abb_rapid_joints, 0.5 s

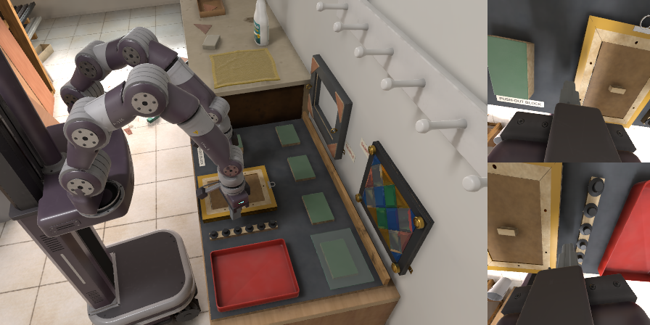R joints 16 24 27 102 0 28 -24, 410 -289 69, -1 0 -100, 15 -99 0, 0. L joints -35 40 18 81 -5 37 29, 457 -71 71, 8 1 -100, -17 -99 -2, 0. Torso joints 635. Base. Camera 264 -912 923, 20 68 -71, 94 -33 -5
T_ROB_R: MoveAbsJ [15.8,23.5,27.2,101.8,-0.5,28.0,-24.0], vmax, fine, tool0;
T_ROB_R: g_MoveTo 0.0;
T_ROB_L: MoveAbsJ [-34.6,39.6,18.3,81.0,-4.8,37.4,28.7], vmax, fine, tool0;
T_ROB_L: g_MoveTo 0.0;
Set_torso [635.2];
Set_base [0.0,0.0,0.0];

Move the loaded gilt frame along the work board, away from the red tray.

T_ROB_R: MoveAbsJ [14.2,26.6,26.4,98.2,-0.8,29.1,-5.9], vmax, fine, tool0;
T_ROB_L: MoveAbsJ [-39.9,42.7,18.2,77.5,-23.8,44.1,47.2], vmax, fine, tool0;
Set_base [0.1,0.1,0.0];
